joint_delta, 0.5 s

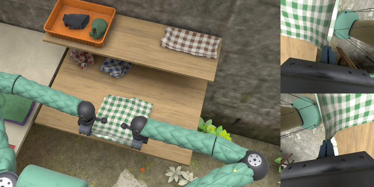R joints 101 53 -109 139 95 -79 -7, 478 -170 142, -15 0 -99, 99 0 -15, 2. L joints 93 43 -100 136 94 -83 2, 475 91 143, -16 0 -99, -99 0 16, 3. Torso joints 653. Base. Camera -19 -317 1705, 45 12 -89, 28 -96 1

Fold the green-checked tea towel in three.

R489499503495555492486499 L487500504502546498497498 B500500500
